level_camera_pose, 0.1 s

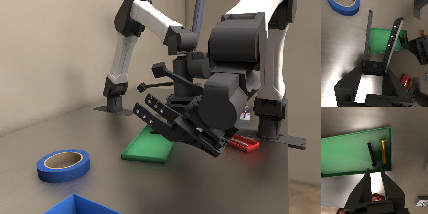R 27 251 712, 4 100 -5, 18 4 98, 27. L 30 187 500, -37 79 48, 53 -25 81, 50. Camera 1135, 0 26 96, 100 1 0
R507563428504600495518504598027 L507547375463579548553475581050

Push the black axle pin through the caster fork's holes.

R507565428505600496518503598027 L507547375463579548553475581040
